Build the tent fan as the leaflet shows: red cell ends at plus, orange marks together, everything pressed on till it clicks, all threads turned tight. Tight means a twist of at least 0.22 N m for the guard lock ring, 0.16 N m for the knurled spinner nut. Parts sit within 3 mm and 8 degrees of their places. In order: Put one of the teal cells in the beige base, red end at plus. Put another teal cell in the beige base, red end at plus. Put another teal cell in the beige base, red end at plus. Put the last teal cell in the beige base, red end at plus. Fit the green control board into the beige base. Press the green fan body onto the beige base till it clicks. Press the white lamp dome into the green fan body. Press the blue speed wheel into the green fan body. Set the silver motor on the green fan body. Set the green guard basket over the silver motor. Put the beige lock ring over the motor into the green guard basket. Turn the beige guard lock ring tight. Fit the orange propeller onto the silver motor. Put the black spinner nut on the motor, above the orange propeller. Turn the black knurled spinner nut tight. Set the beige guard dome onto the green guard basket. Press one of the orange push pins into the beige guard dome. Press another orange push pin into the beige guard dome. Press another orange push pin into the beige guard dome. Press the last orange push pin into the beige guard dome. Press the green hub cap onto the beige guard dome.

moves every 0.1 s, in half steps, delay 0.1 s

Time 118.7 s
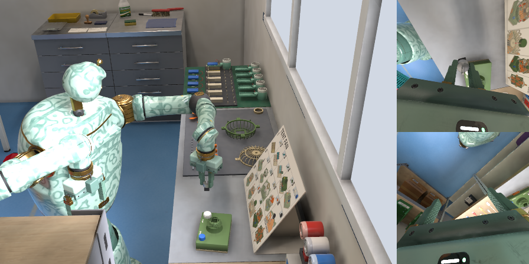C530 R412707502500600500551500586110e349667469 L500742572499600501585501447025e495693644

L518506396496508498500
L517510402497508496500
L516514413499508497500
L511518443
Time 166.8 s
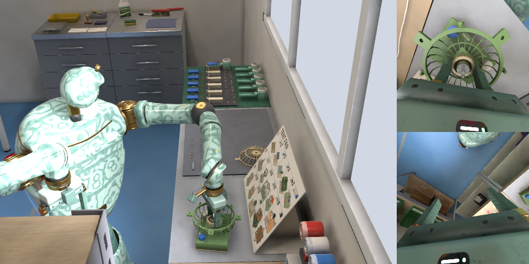C530 R399707492500600500563500578110e332667468 L505756541499600501464499593049e499687612

L497500501500504500490
L497500501500526500490
L497500501500552500500
L497502501500576500500
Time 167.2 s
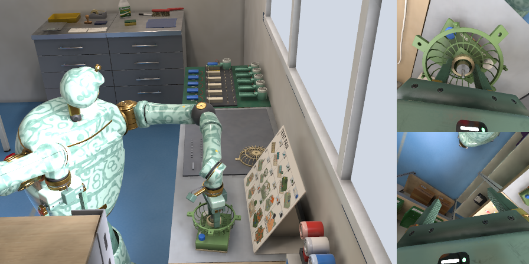C530 R399707492500600500563500578110e332667468 L505756541500600501476499597048e499687612

L497502501502594501500
L497502501502602501500
L497502501502604501500
L497504501502604501500
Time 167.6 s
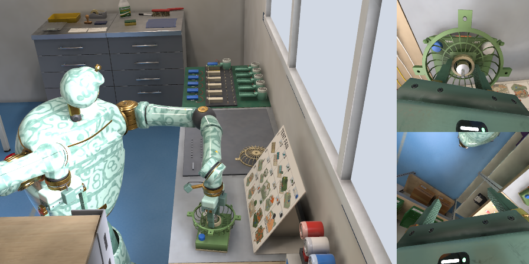C530 R399707492500600500563500578110e332667468 L505756541500600500544500590048e499692613

L497504501502604501500
L497504501504604501500
L497504501504604499500
L497504501503604499500
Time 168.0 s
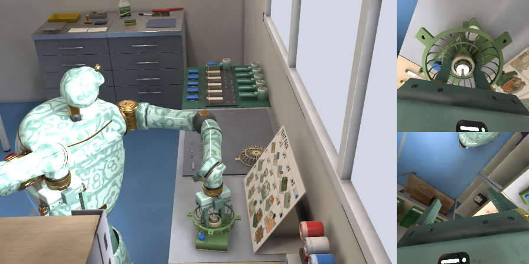C530 R399707492500600500563500578110e332667468 L505756541500600500594500534048e500697613

L499504502503604499500
L499502502503604499500
L499502502503604499500
L499502502503604499500
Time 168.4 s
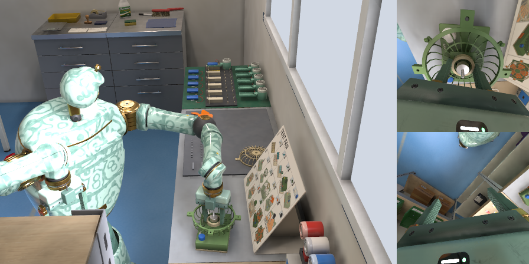C530 R399707492500600500563500578110e332667468 L505756541500600499591500459048e500702614

L499502502503604497500
L499502502503604499500
L500502500501604498500
L500502500501604498500
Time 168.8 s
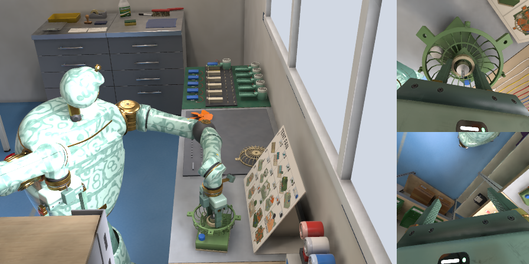C530 R399707492500600500563500578110e332667468 L505756541500600499537499407048e499707613

L500502500503604499500e493532496
L500502500503604499500
L498502499503604499500
L498502499503604499500
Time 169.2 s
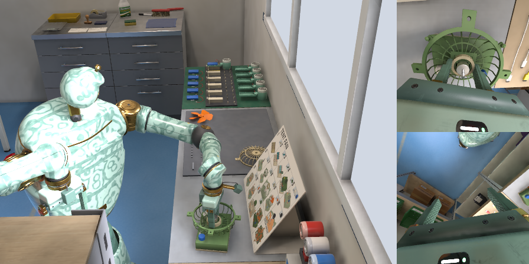C530 R399707492500600500563500578110e332667468 L505756541500600499462499408048e498713613

L498502499503604499500
L498502499503604499500
L498502499503604499500
L498502499503604499500
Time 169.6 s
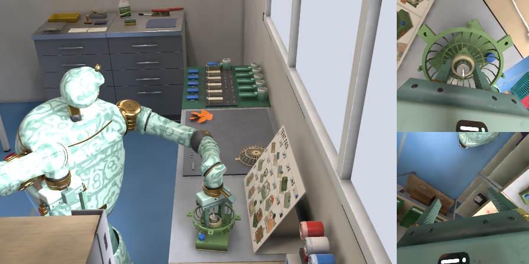C530 R399707492500600500563500578110e332667468 L505756541499600498408499460048e496718612

L498502499503596499500
L498502499503562499500e490518491
hold
L498502499501504498500
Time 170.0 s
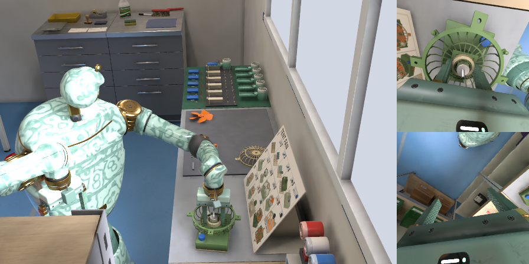C530 R399707492500600500563500578110e332667468 L505756541499600499401499515048e495722610

hold
L498502499501502498510
hold
L498500499501500498500
hold
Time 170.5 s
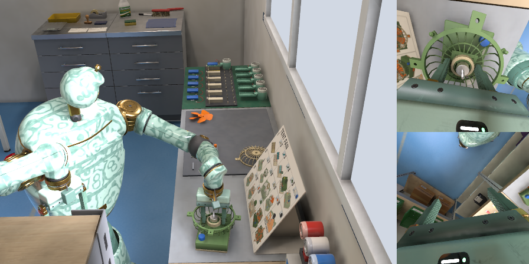C530 R399707492500600500563500578110e332667468 L505757541499600499401499516058e494722610

L499498502501496498500
L500498500500474500500
L500498500498448499500
L499498502498424499500
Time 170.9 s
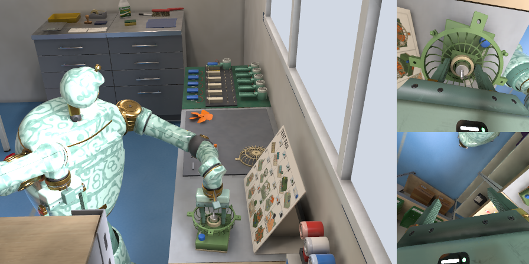C530 R399707492500600500563500578110e332667468 L505756541499600500400499508058e495721610

L499496502498406499500
L502496501500398500500
L500498500500398500500
L499498502498398499500
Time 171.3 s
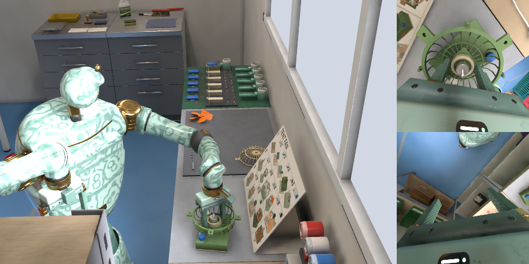C530 R399707492500600500563500578110e332667468 L505756541500600499416500445058e497716612

L499498502498398499500
L499498502498398499500
L500500500498398499500
L499500502500398500500
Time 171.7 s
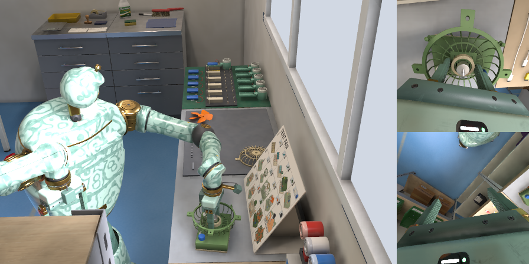C530 R399707492500600500563500578110e332667468 L505756541501600499478499402058e498711613

L499498502500398500500e502484501
L499498502498398499500
L499500502498398499500
L499498502498398499500
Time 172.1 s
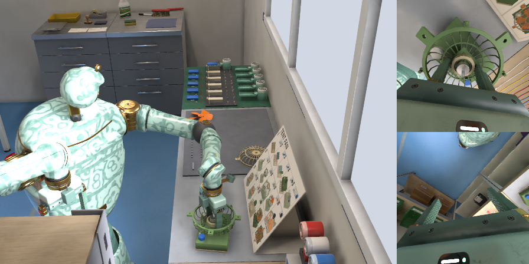C530 R399707492500600500563500578110e332667468 L505756541501600500552499415058e499707613

L499498502497398501500
L500498500497398501500
L500498500500398500500
L498498499500398500500
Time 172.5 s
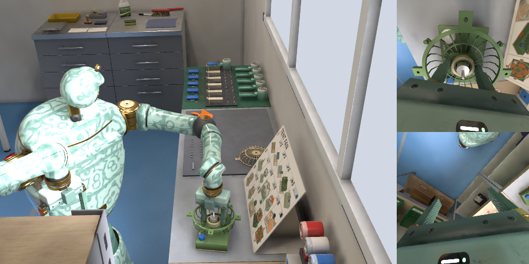C530 R399707492500600500563500578110e332667468 L505756542501600500597499475058e500702614

L498498499498398499500
L497498501498398499500
L497500501498398499500
L499498502498398499500
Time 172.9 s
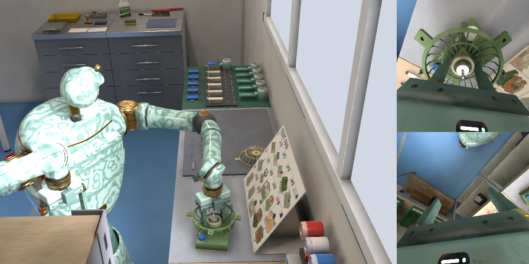C530 R399707492500600500563500578110e332667468 L505756541501600501587499549058e500697613

L500498500499398502500
L500498500499398502500
L498498499498398499500
L499498502499398497500
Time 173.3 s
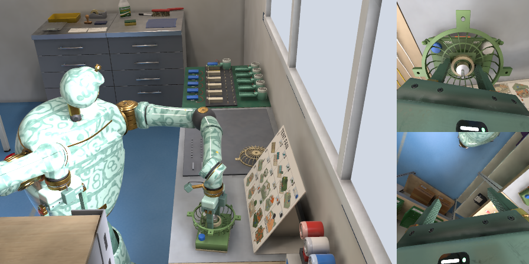C530 R399707492500600500563500578110e332667468 L505756541499600501528499596058e499692612

L499500502498404499500
L500500500500440500500
L498498499500478500500
hold
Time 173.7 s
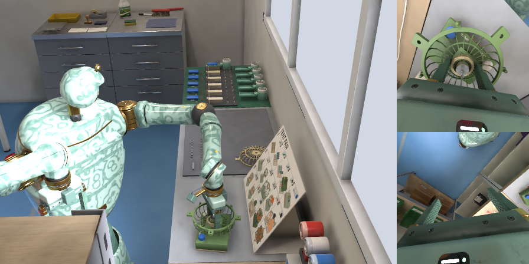C530 R399707492500600500563500578110e332667468 L505756541499600500465499594058e499688612

L499498502
L499500502500502500460
L500500500500502500460
L500498500500500500460
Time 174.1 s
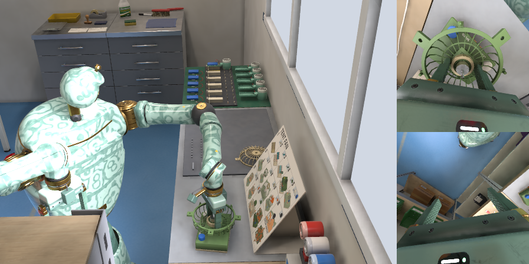C530 R399707492500600500563500578110e332667468 L505756541499600500464500593050e499688612

L500498500500500500490
L500498500500504500490
L500500500500526500490
L500500500500550500500
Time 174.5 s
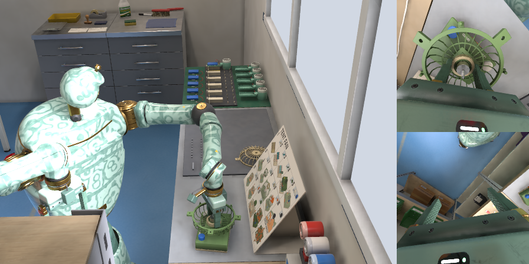C530 R399707492500600500563500578110e332667468 L505756541499600500465500594048e499688612

L500500500500574500500
L500502500502592501500
L499502502502600501500
L499502502502600501500
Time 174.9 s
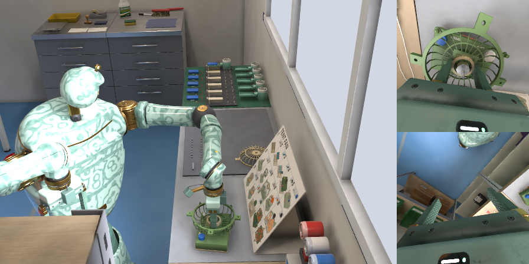C530 R399707492500600500563500578110e332667468 L505756541500600500516500599048e499691613

L499504502502600501500
L497504501502600501500
L497504501504600499500
L499504502504600499500
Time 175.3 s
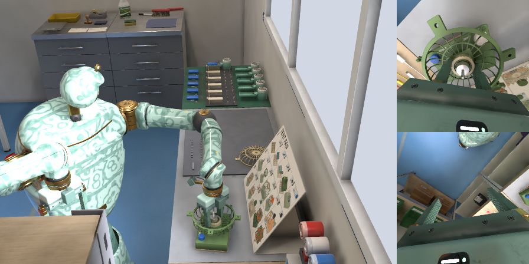C530 R399707492500600500563500578110e332667468 L505756541500600500579500562048e500697614

L499506502504602499500
L499506502503602499500
L500506500503600499500
L500506500503600497500
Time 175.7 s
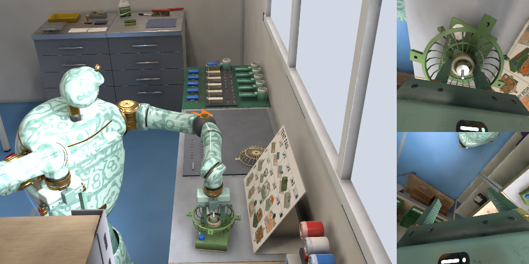C530 R398707492500600500563500578110e332667468 L505756541500600500600500491048e500702614

L500506500503600499500
L500506500503600499500
L500506500501600498500
L500508500501602498500
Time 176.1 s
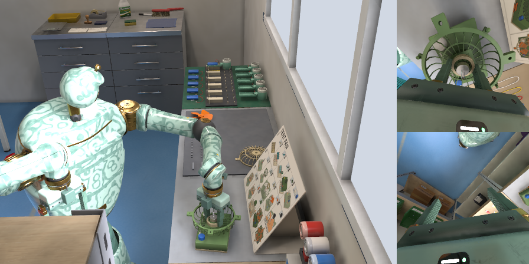C530 R398707492500600500563500578110e332667468 L505756541500600500567500426048e499706613

L500508500501602498500
L500508500501598498500
L500508500501586498500
L500508500501574498500
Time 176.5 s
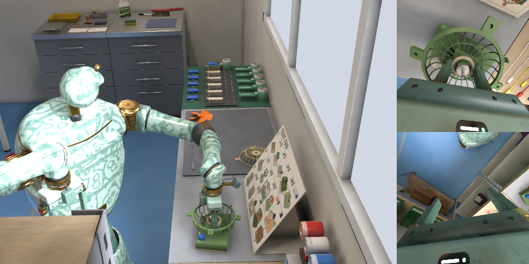C530 R398707492500600500563500578110e332667468 L505756541500600499498499400048e498711613

L500508500503568499500
L500508500503564499500
L500508500500544500500
hold
